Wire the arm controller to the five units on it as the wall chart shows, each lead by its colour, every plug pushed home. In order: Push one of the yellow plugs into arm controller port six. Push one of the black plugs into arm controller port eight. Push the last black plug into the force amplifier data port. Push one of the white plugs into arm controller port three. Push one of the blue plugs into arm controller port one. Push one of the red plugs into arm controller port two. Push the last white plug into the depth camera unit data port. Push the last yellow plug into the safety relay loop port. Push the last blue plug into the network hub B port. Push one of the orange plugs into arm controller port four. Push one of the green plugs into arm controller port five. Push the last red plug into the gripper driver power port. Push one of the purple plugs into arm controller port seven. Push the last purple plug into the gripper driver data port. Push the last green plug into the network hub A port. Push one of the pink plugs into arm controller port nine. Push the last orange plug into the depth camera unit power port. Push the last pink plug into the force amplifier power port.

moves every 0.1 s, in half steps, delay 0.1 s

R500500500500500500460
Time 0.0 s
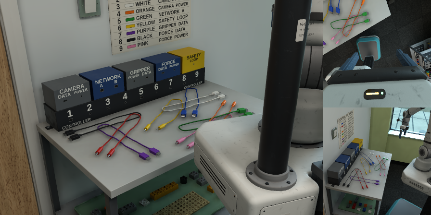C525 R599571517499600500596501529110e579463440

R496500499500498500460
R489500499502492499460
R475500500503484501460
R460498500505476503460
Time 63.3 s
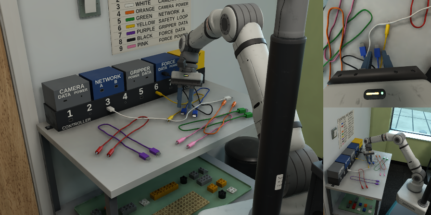C525 R519646548488591459404499527028e554555490

R500518500
R500510500
R500506500
hold
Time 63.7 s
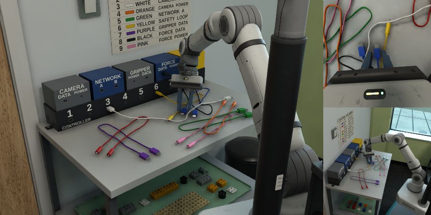C525 R519648548488590459404499527028e554556491

R500506500500500500472
hold
hold
hold
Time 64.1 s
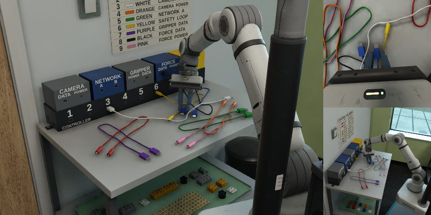C525 R519648548487590459404499527018e554556491

hold
hold
R502488499
R499468496
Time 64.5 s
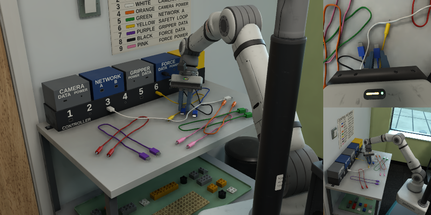C525 R519647548487590459404499527017e554556491

R488442481500504500500
R476422464500510500500
R466408458500518500500
R461402462500526500500
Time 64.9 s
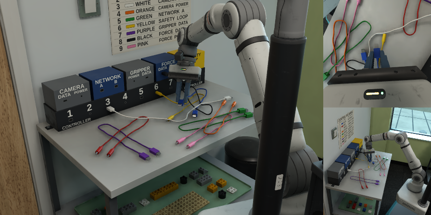C525 R516635543486591460405499532017e554551485

R459406471498534501500
R461410477498540501500
R462420485498540501500
R462426487500540500500
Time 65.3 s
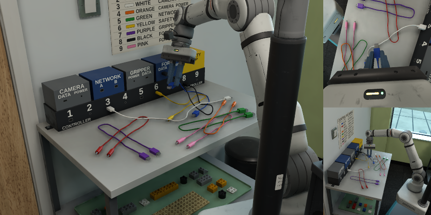C525 R507616537476590464416499554017e556544475

R465436488500540500500
R464440486501540502500
R462444485501540502500
R459448484498540501500
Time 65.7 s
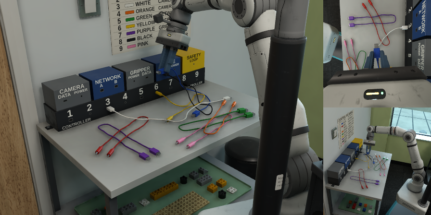C525 R500602535467590473435499576017e557540467

R459454484498540501500
R457460484500540500500
R452466482501540502500
R449472478501540502500
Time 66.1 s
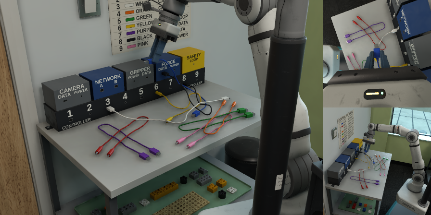C525 R489592531460590484463500593017e558536458

R447480479500540500500
R445486480500540500500
R443494480500540500500
R443502480501540502500
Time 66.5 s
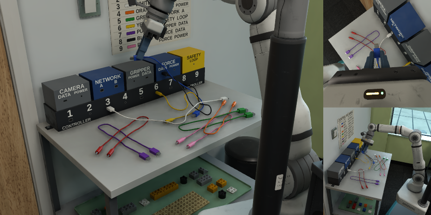C525 R478589527457590496492500600017e557534452

R443510478501540502500
R443514480500540500500
R443518480500538500500
R443524480500540500500
